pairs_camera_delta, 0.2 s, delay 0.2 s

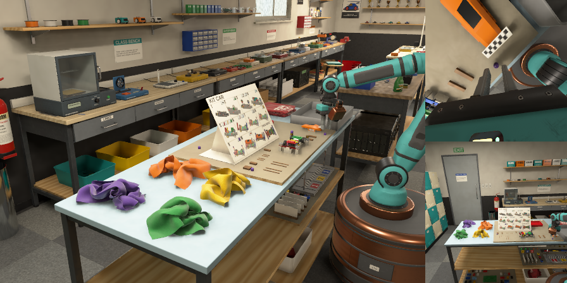R 584 -75 1892, 0 94 33, 95 -10 30, 25. Base. Camera 618, 0 -94 -33

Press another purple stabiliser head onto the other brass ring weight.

position x=+0 y=+25 z=+9
